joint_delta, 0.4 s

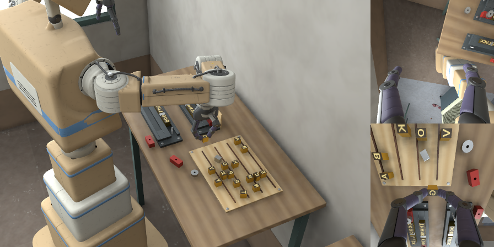R joints 90 38 -108 102 -72 -4 -10, 374 -277 70, 0 0 -100, -96 29 0, 16, tips 0 -16 145, 0 17 146. L joints 136 40 -123 117 -74 29 -109, 347 299 276, 0 0 -100, 0 -100 0, 126, tips 0 75 146, 0 -74 147. Torso joints 546. Base. Camera -432 -1168 1239, 46 57 -68, 78 -63 0

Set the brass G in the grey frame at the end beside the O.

R502341493517507496661485t500513495i500482492 L500501500501500500500500 B500500500
